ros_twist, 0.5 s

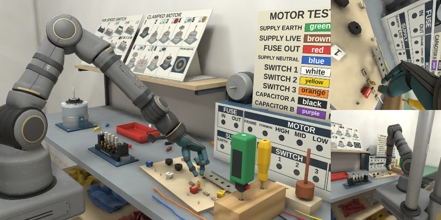R 464 -219 61, -14 -48 -86, 98 -18 -6, 0, tips 13 30 104, 13 49 105, 5 36 62. Base. Camera -135 -810 442, 61 76 -23, 78 -63 0

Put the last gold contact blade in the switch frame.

twist: {linear: {x: 0.000, y: -0.001, z: -0.042}, angular: {x: -0.01, y: -0.02, z: -0.01}}
gripper: {position: 0.000}
thumb: {thumb_x: 0.000, thumb_y: 0.000, thumb_z: 0.000}
index: {index_x: 0.000, index_y: 0.000, index_z: 0.000}
middle: {middle_x: 0.000, middle_y: 0.000, middle_z: 0.000}
cmd_vel: {linear: {x: 0.000, y: 0.000}, angular: {z: 0.000}}
